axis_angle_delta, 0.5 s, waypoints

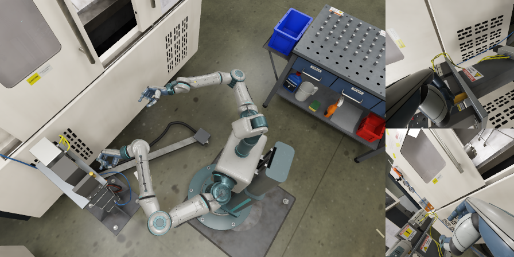R 593 -35 1003, 15 97 -20, 99 -15 0, 19, tips 15 21 122, 15 74 123, 7 36 86, -8 32 78, -19 32 70. L 615 342 937, 19 91 -37, -98 21 1, 0, tips 21 -45 80, 18 -50 119, 6 -37 89, -9 -31 78, -20 -32 71. Camera 126 462 2066, 15 -40 -90, -90 -44 4

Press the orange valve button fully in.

right position: -0.3 -2.8 0.7; rotation: -0.09 -0.10 0.99 0.2; gripper: 1.9; thumb: 0.0 0.0 0.0; index: 0.0 0.0 0.0; middle: 0.0 0.0 0.0; ring: 0.0 0.0 0.0; little: 0.0 0.0 0.0
left position: 1.5 0.6 -0.3; rotation: 0.13 -0.38 0.91 0.7; thumb: 0.0 0.0 0.0; index: 0.1 0.0 -0.1; middle: 0.0 0.1 -0.1; ring: 0.1 0.0 0.0; little: 0.1 0.0 0.0
